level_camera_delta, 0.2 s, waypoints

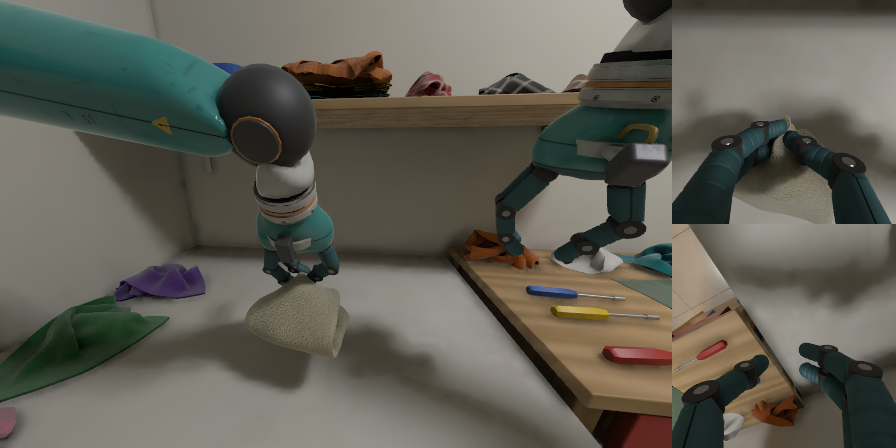R 242 102 246, 3 96 26, -88 -10 46, 31, tips 0 -24 145, 12 23 146, -12 23 146. L -45 178 305, 3 87 50, 99 4 -13, 0, tips 0 7 144, 12 -5 146, -12 -13 145. Base. Head 3 17. Camera 1086, 0 30 96, 100 0 0

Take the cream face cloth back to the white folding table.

R500500500500500500499t500500500i500500500 L502523500504498499500t500472481i500526485m500519491 E501500
